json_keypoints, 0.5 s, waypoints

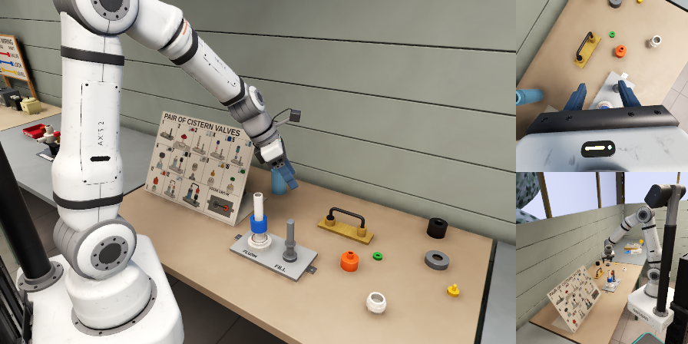R 526 69 232, 43 -22 -88, -45 -89 0, 60. Base. Camera 97 -591 679, 40 78 -48, 88 -46 -3
{"arm": {"points": [474.3, 95.6, 337.1, 543.8, 105.0, 231.8, 508.0, 33.8, 232.0]}, "base": [0.0, 0.0, 0.000]}

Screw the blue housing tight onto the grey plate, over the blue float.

{"arm": {"points": [613.2, 215.2, 305.7, 658.2, 249.4, 189.1, 620.4, 159.3, 189.1]}, "base": [-0.7, 0.0, 0.000]}
